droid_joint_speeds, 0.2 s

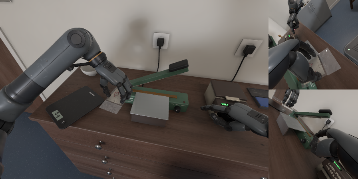R joints -36 91 18 127 -52 18 129, 448 -205 937, 31 30 -90, 67 61 43, 0, tips 35 77 94, 29 110 121, 6 40 65, -13 37 59. L joints 37 59 -13 118 109 -95 -42, 466 166 968, -1 -2 -100, 18 98 -2, 50, tips 16 -14 124, 26 -79 125, 6 -83 124, -15 -76 121. Torso joints 562. Camera 132 18 1324, 73 16 -67, 22 -98 0

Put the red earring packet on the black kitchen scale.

[0.01, 0.00, -0.02, -0.01, 0.01, 0.00, 0.00, 1.00, 0.000, 0.000, 0.000, 0.000, 0.000, 0.000, 0.000, 0.000, 0.000, 0.000, 0.000, 0.000, -0.14, 0.18, 0.25, -0.46, 0.29, -0.52, -0.88, 0.63, 0.000, 0.000, 0.000, 0.000, 0.000, 0.000, 0.000, 0.000, 0.000, 0.000, 0.000, 0.000, 0.000]
